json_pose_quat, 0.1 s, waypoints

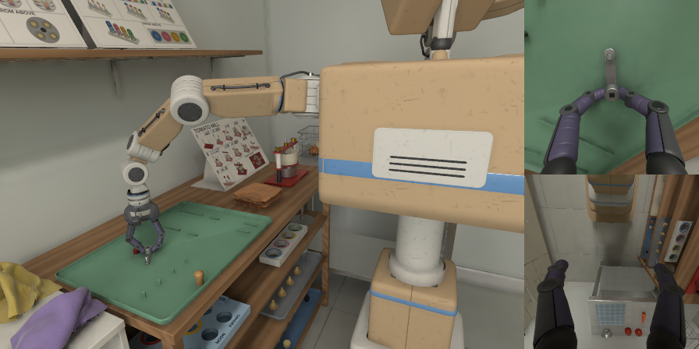R 283 15 329, 0 0 -100, 0 100 0, 126, tips 0 -74 146, 0 74 147. L -204 696 22, -1 0 -100, -65 76 0, 12, tips 0 15 145, 0 -14 146. Base. Camera -770 -8 518, 83 46 -33, 47 -88 -5
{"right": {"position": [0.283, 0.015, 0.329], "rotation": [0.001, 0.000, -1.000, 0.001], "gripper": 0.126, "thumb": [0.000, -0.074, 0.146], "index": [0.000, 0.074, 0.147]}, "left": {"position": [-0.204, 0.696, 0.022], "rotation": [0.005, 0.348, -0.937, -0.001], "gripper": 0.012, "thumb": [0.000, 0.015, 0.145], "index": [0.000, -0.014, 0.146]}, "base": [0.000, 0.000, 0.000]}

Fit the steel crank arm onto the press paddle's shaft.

{"right": {"position": [0.283, 0.014, 0.329], "rotation": [0.001, 0.000, -1.000, 0.000]}, "left": {"position": [-0.204, 0.695, 0.023], "rotation": [0.002, 0.344, -0.939, -0.001], "gripper": 0.000, "thumb": [0.000, -0.008, 0.133], "index": [0.000, 0.020, 0.126]}, "base": [-0.001, 0.000, 0.000]}
